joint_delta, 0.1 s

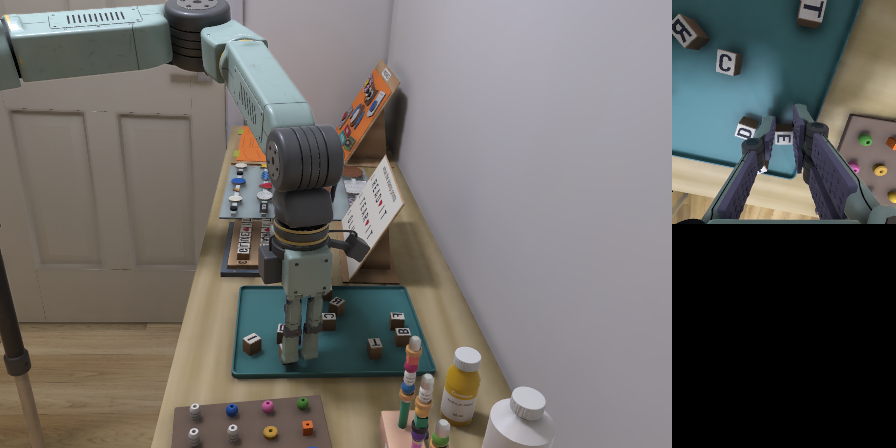R joints -49 97 102 99 85 77 -86, 746 6 32, 0 0 -100, 61 -80 0, 18. Torso joints 609. Base. Camera 942 -554 493, -24 86 -44, 95 30 6

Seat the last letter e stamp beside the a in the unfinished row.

R499503497501497502500492 B500500500
